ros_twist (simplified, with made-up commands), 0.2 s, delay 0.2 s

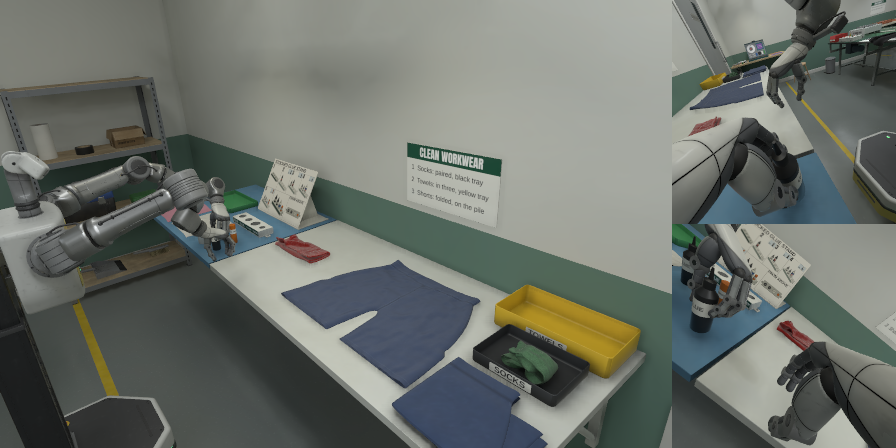R 618 -53 87, 5 0 -100, 100 4 5, 43, tips 14 21 134, 25 80 135, 6 80 135, -11 81 131. L 686 159 82, -34 -2 -94, -6 100 0, 32, tips 15 -28 134, 25 -76 136, 6 -76 135, -11 -71 131. Base. Camera 46 -1630 851, 55 75 -38, 79 -61 -6

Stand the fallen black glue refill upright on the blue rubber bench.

right_twist: {linear: {x: 0.000, y: 0.000, z: 0.000}, angular: {x: 0.00, y: 0.00, z: 0.00}}
right_gripper: {position: 0.044}
right_thumb: {thumb_x: 0.000, thumb_y: 0.000, thumb_z: 0.000}
right_index: {index_x: 0.000, index_y: 0.000, index_z: 0.000}
right_middle: {middle_x: 0.000, middle_y: 0.000, middle_z: 0.000}
right_ring: {ring_x: 0.000, ring_y: 0.000, ring_z: 0.000}
left_twist: {linear: {x: 0.000, y: 0.001, z: -0.016}, angular: {x: 0.00, y: 0.00, z: 0.00}}
left_gripper: {position: 0.017}
left_thumb: {thumb_x: 0.000, thumb_y: 0.000, thumb_z: 0.000}
left_index: {index_x: 0.000, index_y: 0.000, index_z: 0.000}
left_middle: {middle_x: 0.005, middle_y: -0.004, middle_z: 0.000}
left_ring: {ring_x: 0.000, ring_y: 0.000, ring_z: 0.000}
cmd_vel: {linear: {x: 0.000, y: 0.000}, angular: {z: 0.00}}
